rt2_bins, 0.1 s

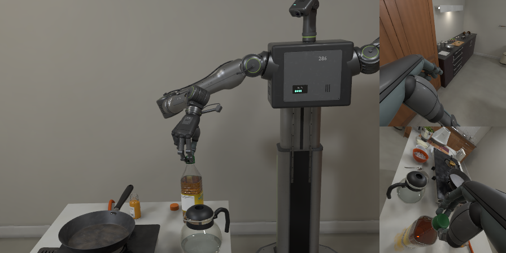R 529 -538 1125, 1 -1 -100, 91 -42 1, 25, tips 7 33 146, 29 73 148, 7 78 148, -12 51 67, -26 50 60. L 432 417 1533, 49 -24 -84, -62 -77 -14, 114, tips 18 13 147, 25 -124 148, 5 -124 149, -15 -125 145, -33 -123 122. Camera 1987 -413 1656, -96 -8 -27, -7 100 -6

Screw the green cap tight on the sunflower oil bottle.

0 128 128 131 128 127 138 232 128 128 128 128 128 128 128 128 128 128 128 128 128 128 128 128 128 128 128 128 128 0 128 128 128 128 128 128 128 128 128 128 128 128 128 128 128
